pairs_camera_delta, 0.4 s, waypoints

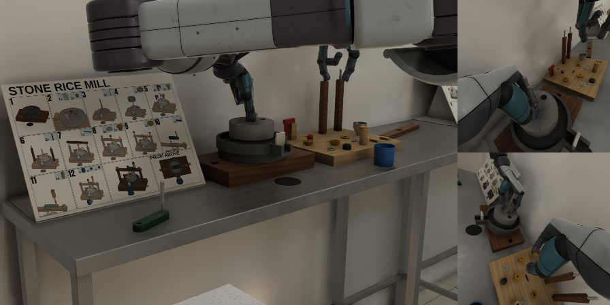R 303 -220 1590, -1 97 25, -98 -5 19, 16, tips 21 33 153, 23 84 155, 9 55 93. L 56 -105 1484, 32 89 32, 9 31 -95, 12, tips 22 -37 153, 23 -82 155, 9 -56 79. Base. Camera 419, 0 -97 -25

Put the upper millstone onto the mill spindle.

R: position x=+1 y=+0 z=-1 grip=-1 thumb thumb_x=+0 thumb_y=+0 thumb_z=+0 index index_x=+0 index_y=+0 index_z=+0 middle middle_x=+0 middle_y=+0 middle_z=-1 | L: position x=+0 y=+5 z=+1 rotation rx=+0.1 ry=+0.0 rz=+0.0 grip=-12 thumb thumb_x=+6 thumb_y=-36 thumb_z=-15 index index_x=+7 index_y=+36 index_z=-15 middle middle_x=+0 middle_y=+0 middle_z=+0 | base forward=+0 left=+0 turn_left=+0.0
